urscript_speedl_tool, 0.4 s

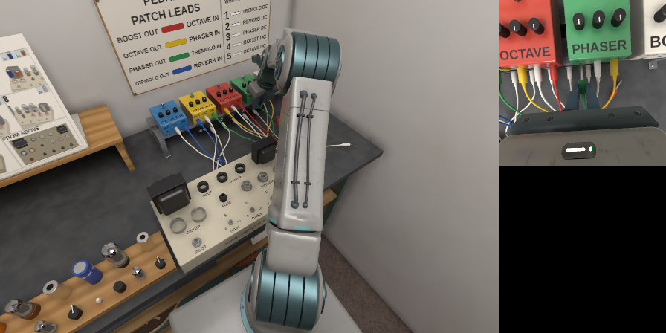R 31 561 792, -20 93 30, 83 0 56, 12. Base. Head -30 50. Camera 665, 0 76 65, 100 0 0

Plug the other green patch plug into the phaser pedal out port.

speedl(in_tool([0.022, -0.001, 0.010, 0.00, 0.00, 0.00]), a=5)
rq_move(255)
set_base([0.000, 0.000, 0.000])
set_head([0.00, 0.00])
